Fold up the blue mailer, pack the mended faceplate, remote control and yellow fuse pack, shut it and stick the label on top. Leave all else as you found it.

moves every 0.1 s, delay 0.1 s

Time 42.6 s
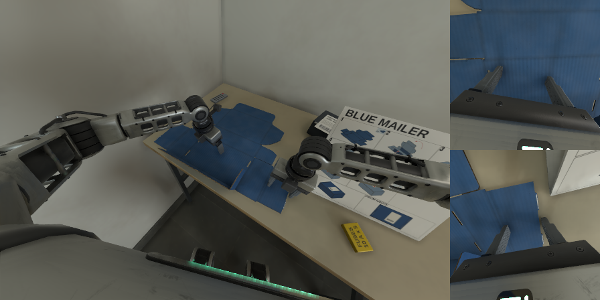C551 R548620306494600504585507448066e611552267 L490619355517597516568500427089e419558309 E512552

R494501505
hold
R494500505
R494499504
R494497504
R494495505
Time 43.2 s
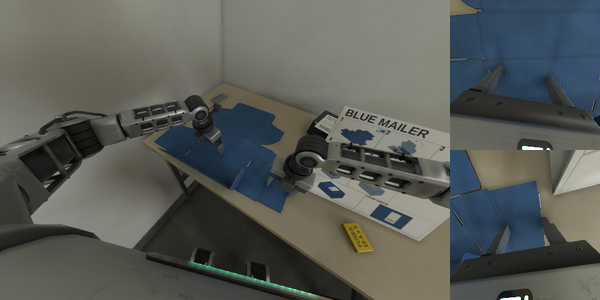C551 R547620306495600503585506447067e610552268 L490619355517597516568500427089e419558309 E512552

R494491505
R493488505
R492487506501500502500e499492505
R490485507
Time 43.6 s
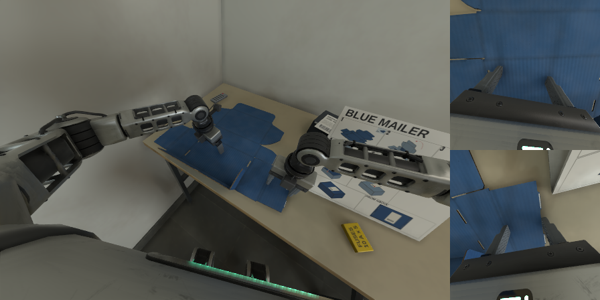C551 R547617306495600504585506447067e611551268 L490619355517597516568500427089e419558309 E512552

R488484508
R486483509
R484484511
R482485512502499503481
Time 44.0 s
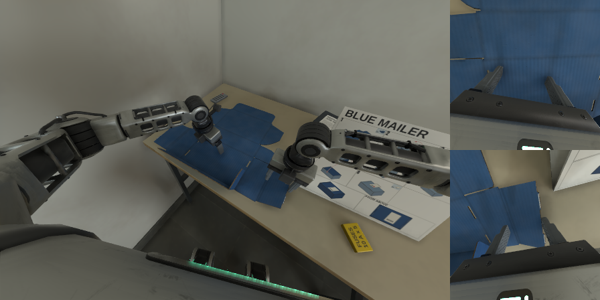C551 R544610308495600503585505447067e608547272 L490620355517597516568500427088e419558309 E512552

R481488512
R481492512502499503475 L501513496499500501503
R482498511 L501513496499500501503
R483505510
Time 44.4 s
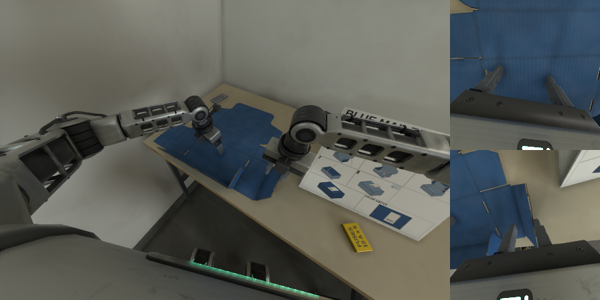C551 R538603312495600504585506447031e604546278 L490620355517597517569500427090e419558309 E512552

R489507507501500502500
hold
hold
hold
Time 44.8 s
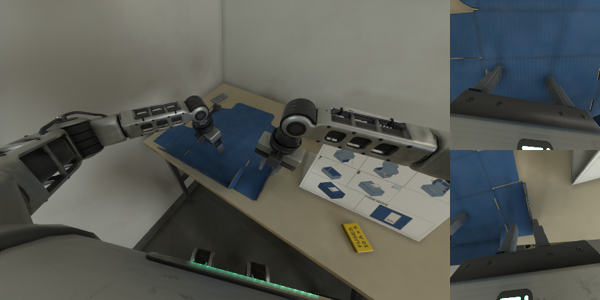C551 R535602314494600505585508447031e602546279 L490620355517597517568500427090e419558309 E512552

hold
hold
R505501504500500501503
R510493511500500501521
R512492529
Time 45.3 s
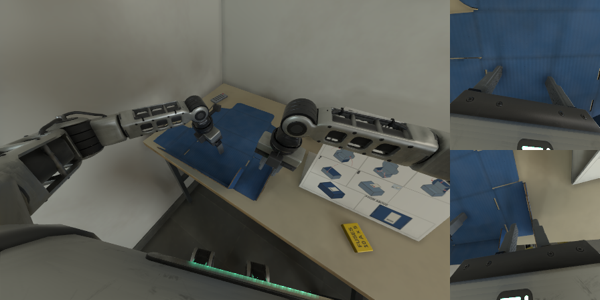C551 R536601315493600505585508447048e604545278 L490619355517597517569500427090e419558309 E512552

R510497542500500500513
R509507546
R508515541e485501511
R506525529e488506507
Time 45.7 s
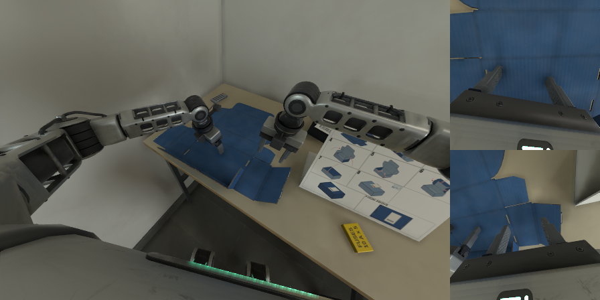C551 R540601332493600504585508447065e598544283 L490619355517597516569500427090e419558309 E512552

R504531518e490511503
R503533509e493513500
R501529506
R501522504
